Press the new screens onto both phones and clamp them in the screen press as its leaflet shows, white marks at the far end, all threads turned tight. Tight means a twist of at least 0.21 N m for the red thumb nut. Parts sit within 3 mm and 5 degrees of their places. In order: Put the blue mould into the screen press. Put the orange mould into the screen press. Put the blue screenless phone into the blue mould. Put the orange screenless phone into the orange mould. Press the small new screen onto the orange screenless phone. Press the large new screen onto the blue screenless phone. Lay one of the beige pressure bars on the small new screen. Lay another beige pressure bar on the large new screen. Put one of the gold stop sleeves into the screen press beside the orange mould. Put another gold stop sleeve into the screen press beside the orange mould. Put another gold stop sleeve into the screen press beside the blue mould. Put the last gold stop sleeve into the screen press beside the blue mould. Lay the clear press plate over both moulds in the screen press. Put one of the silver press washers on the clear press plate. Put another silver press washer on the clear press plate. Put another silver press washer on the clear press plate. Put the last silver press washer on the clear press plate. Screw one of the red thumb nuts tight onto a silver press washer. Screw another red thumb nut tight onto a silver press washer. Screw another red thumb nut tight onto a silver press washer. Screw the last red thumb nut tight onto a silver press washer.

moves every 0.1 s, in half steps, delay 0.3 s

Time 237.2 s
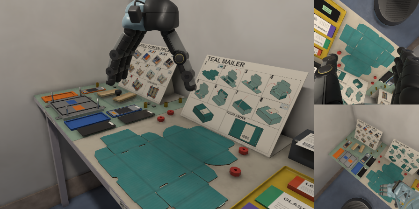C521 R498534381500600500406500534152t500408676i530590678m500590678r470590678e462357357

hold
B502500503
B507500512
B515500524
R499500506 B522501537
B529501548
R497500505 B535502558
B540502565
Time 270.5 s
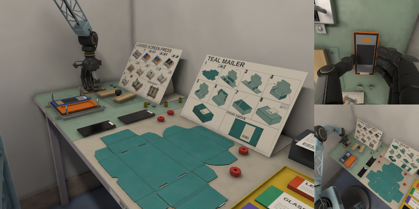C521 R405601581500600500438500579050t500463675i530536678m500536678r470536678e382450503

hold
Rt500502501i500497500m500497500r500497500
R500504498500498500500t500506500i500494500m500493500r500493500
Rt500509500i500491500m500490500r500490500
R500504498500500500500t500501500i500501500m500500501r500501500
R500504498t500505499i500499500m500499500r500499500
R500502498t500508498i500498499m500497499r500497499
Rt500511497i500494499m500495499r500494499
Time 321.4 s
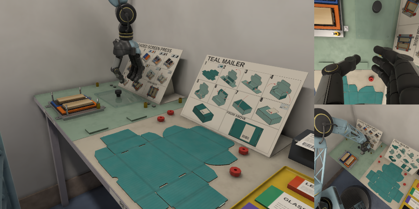C521 R475568512497599513576494565031t500471676i530527678m500526679r470527678e421407469

R653500527510472498500
R636500524510474500500
R620504521510476500500
R582514516508484499500
R543526513506492499500
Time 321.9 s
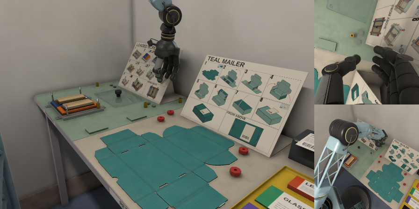C521 R516568519492598519556488582031t500471676i530527678m500526679r470527678e446428462

R515538518
R506548523e507552515
R506558532
R506566535
R508564533
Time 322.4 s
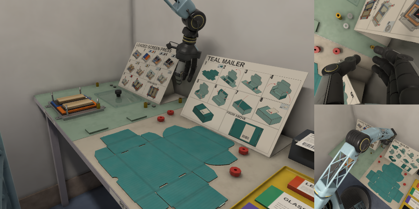C521 R532575524490597522547485587031t500471676i530527678m500526679r470527678e455444461

R507558529
R504540524
R500522514
R501508506
R500502500
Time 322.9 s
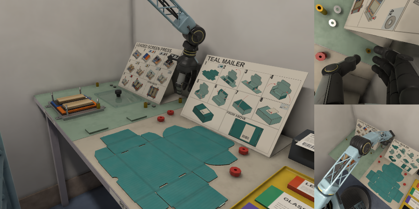C521 R533590532490597522547485587031t500471676i530527678m500526679r470527678e457462464

hold
hold
hold
R498508502
R499516504
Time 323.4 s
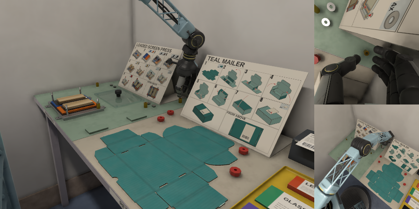C521 R533591532490597522547485587031t500471676i530527678m500526679r470527678e457463464

R497524507
R497526507
R495528507
R495528507
R497524505
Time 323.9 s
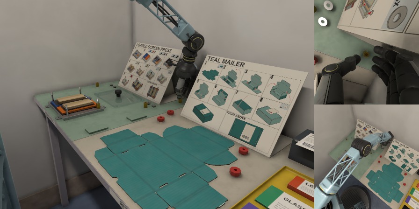C521 R533595533490597522547485587031t500471676i530527678m500526679r470527678e457467465

R498520502
R500512502
R498508502
hold
hold
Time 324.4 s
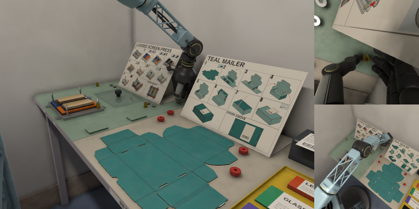C521 R532601535490597522547485587031t500471676i530527678m500526679r470527678e457473465

hold
R500502500500498500500t500502500i500498500m500497500r500498500
Rt500505500i500495500m500494500r500494500
hold
Rt500505500i500495500m500494500r500494500
Rt500505500i500495500m500495500r500495500
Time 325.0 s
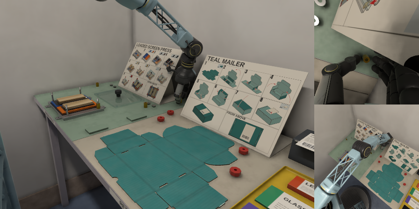C521 R532601535490597522547485587028t500473676i530525678m500524679r470525678e457473465

Rt500505500i500495500r500496500
Rt500503499i500498499m500498499r500498499
Rt500506498i500497499m500496499r500497499
R500496498t500508497i500497499m500495498r500496499
R499490496t500504499i500499500m500496499r500498500
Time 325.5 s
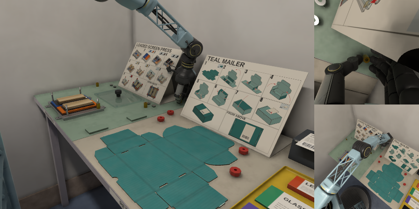C521 R532601535490597522547485587016t500479676i530518678m500518678r470517678e457474465

R498474490
R497460484t500502499
R498446478m500495498
R495440474t500502499
R495436474
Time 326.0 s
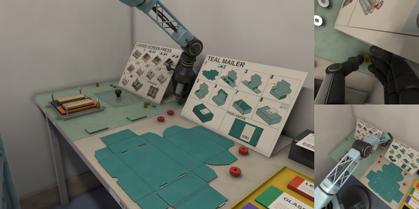C521 R532597533490597522547485587014t500480675i530516677m500518679r470515678e457467465

R495436474m500496499
R497436474t500503499
R497438472e488438492
R489444473500494500500m500495499
R475452474500484500500
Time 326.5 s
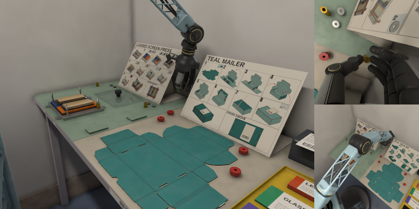C521 R531580526490597523547484587014t500480675i530516677m500518678r470515678e456449462

R446468471498460500500m500496499
R415482466498436500500
R380494463498416500500t500504499m500495498r500499500
R358496458498406500500i500499500
R348498454498400500500t500505499
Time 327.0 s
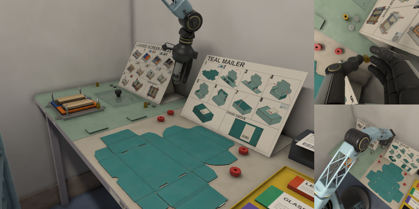C521 R518571518484597519516484597014t500480675i530516677m500517679r470515678e453433459

R346500454498398502500m500494498r500499499
R344500455498398502500t500506498e452442506
R344500455498400500500t500505499i500499500m500495499
R341500453498400500500t500503499
R341500453496398501500i500501500
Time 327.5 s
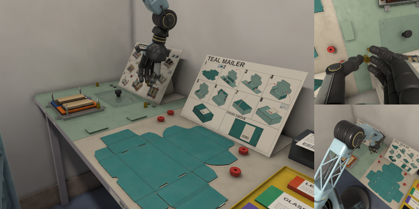C521 R484571508476597502443484581014t500481676i530515677m500517678r470514677e444416457

R343500453496398501500t500501499m500495498r500501501
R342500455498398500500t500501500r500502501
R337500454498400500500m500496499
R341502453498400500500m500496499e402462532
R350504456498404500500e397468537
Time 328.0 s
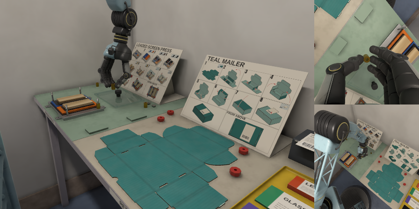C521 R445571495484597483401485508014t500480676i530516677m500517679r470514677e427402460

R360508458498410500500m500497499e395478537
R386526465498424500500t500502499
R414548473498438500500t500501499i500501500
R449550485498462500500m500498499
R477536494500482500500
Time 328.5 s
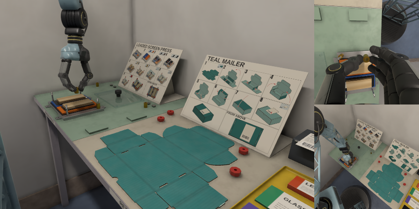C521 R410573484502597476426485435014t500479676i530516677m500517679r470515678e402395469

R496516499t500503499m500497499
R500506498t500504499i500499500r500499500
hold
Rt500503499
Rm500496499
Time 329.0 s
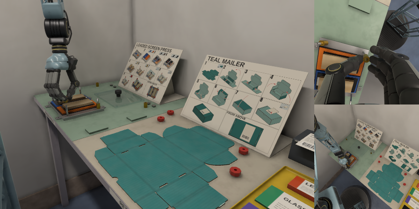C521 R403581482506597476439485422014t500480676i530517677m500517678r470515678e395401476

R500502500
R502508502
R504512501
R502514502r500501500
R500512500
R498510500t500501499
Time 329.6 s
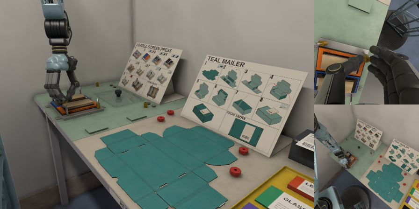C521 R403582482506597476439485422014t500480676i530516677m500517679r470514677e396402477

R498510500
R500512500t500502499
R500516500
R500522500
R500528500
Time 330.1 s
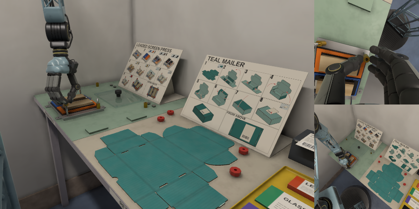C521 R403585482506597476439485422014t500479676i530516677m500517679r470515678e396405479

R500536500
R500536500
R500532500
R500524500
R500518500t500502500m500496498
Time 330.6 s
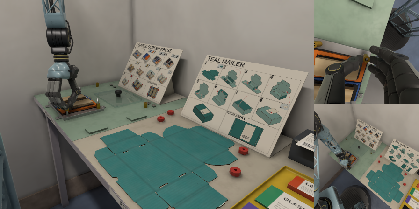C521 R403592482506597476439485423014t500480675i530516677m500517679r470515678e396412484

R500512500
hold
hold
Rr500499500
R500500500500498500500t500501500m500499500
